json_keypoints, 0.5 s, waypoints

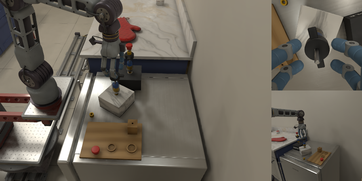R 757 -149 210, 0 0 -100, 27 96 0, 42, tips 19 -29 146, 18 29 146, -18 29 146, -18 -29 146. Base. Camera 872 -805 746, -3 71 -70, 100 4 0
{"arm": {"points": [756.8, -148.4, 329.7, 748.4, -178.8, 209.8, 765.2, -118.8, 209.6], "thumb": [18.7, -29.2, 146.0], "index": [18.4, 29.2, 146.1], "middle": [-18.4, 29.4, 146.3], "ring": [-18.4, -29.4, 146.2]}, "base": [0.0, 0.0, 0.000]}

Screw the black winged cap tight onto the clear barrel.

{"arm": {"points": [757.4, -148.3, 308.6, 767.8, -178.4, 188.7, 745.9, -119.4, 188.5], "thumb": [18.7, -29.7, 146.1], "index": [18.4, 29.7, 146.0], "middle": [-18.4, 30.1, 146.2], "ring": [-18.4, -29.7, 146.4]}, "base": [0.0, 0.6, 0.000]}
